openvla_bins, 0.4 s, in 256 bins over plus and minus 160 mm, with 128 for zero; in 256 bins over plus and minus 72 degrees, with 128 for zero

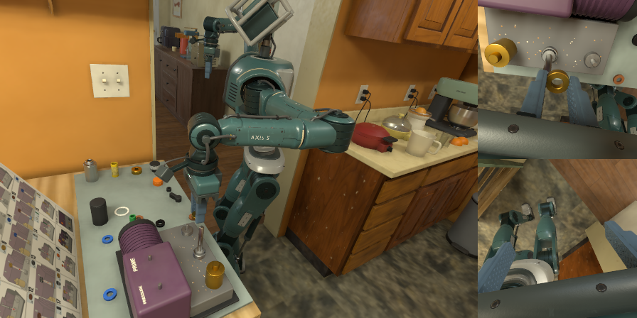R -146 -412 1266, -13 87 47, -2 -48 88, 110. L -97 127 620, -13 87 47, -42 -48 77, 25. Base. Camera 604, 13 -87 -47

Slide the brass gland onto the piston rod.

128 128 128 128 128 128 255 136 131 124 129 121 124 50 128 128 128
